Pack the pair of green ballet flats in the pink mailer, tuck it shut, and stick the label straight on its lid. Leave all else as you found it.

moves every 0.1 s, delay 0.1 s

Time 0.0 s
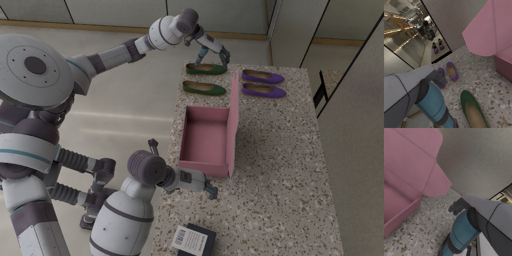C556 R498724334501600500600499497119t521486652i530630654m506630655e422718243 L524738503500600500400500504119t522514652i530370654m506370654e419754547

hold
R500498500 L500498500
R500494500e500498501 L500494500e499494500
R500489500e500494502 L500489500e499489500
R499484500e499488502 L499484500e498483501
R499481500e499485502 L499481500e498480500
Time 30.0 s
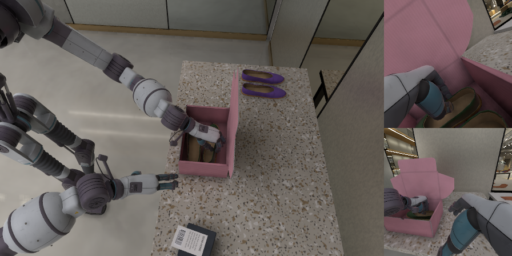C556 R467734353523581555597486481119t521486652i530630654m506630654e327713277 L525767399530595497406530513006t521458652i529433654m505431654e411735494

hold
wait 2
Lt502477492i500517493m501509496
Rt500503501i500497501m500496500 Lt501488497i500509497m500504498
Rt500506501i500493501m500493500 L500499500t501500500i501500500m500501500
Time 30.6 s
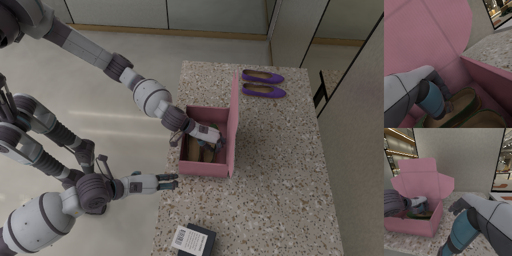C556 R467734353523581555597486481119t521486652i530630654m506630654e327713277 L525768399530595497406530513006t521458652i528433654m506431654e411735494

Rt500510501i500490501m500490500 L500497500t500501500i500499500m500499500
Rt500511501i500490500m500490500 L500495500
Rt500510500i500491500m500489500 L498488500t500500499i499499499m500499499
Rt500510500i500490500m500489500 L495476500
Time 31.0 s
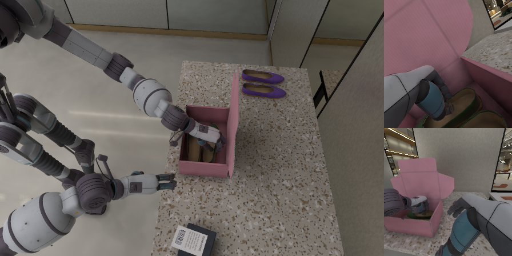C556 R467734353523581555597486481099t522498654i530617655m506618654e327713277 L525767399530595497406530513011t521461653i528431654m505429654e411735494

Rt500510500i500490500m500489500 L493469500t500504500i500495500m500495500
Rt500511500i500490500m500489500 L492470501500499501500t501508500i501487500m500490500
Rt500511500i500490500m500489500 L490468501500498502500t501511501i501485501m500487501e507494503
Rt500510500i500489500m500489500 L487454500500498502500t501511501i501486501m500487501e511490503
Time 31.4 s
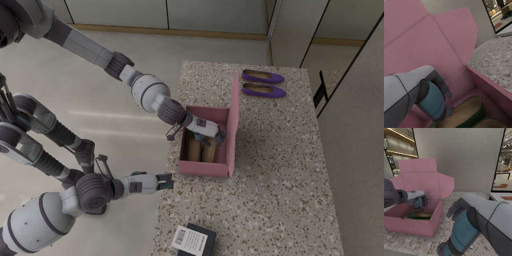C556 R467734353523581555597486481073t522511654i530604655m506604654e327713277 L522755400530595497405530512024t521466652i529423654m505422654e412734496

Rt500509500i500489500m500489500 L486440502500498502500t500510501i501489501m500489501e515486502
Rt500509500i500495500m500495500 L487433505500499503500t500505500e518483500
Rt500502500i500496500m500496500 L492431508500499503500e522479500
Rt500502500 L498429511t500499500e525475499
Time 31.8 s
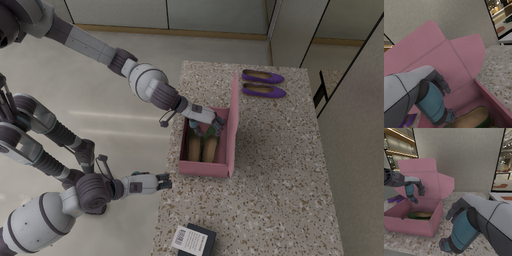C556 R467734353523581555597486481052t522521654i530594655m506593654e327713277 L517735400528596497405528510046t521476653i530410655m505410655e417729497

R503501503i500497500m500499500 L502429513500500502500e526472498
R506502509501500501500t500507499i500494499m500497499 L503429513500500502500e527469497
R513505520501499501500t500502500i500500499m500499500 L503429513500500502500e528466496
R520508531502498502500i500501500m500500501 L504430513
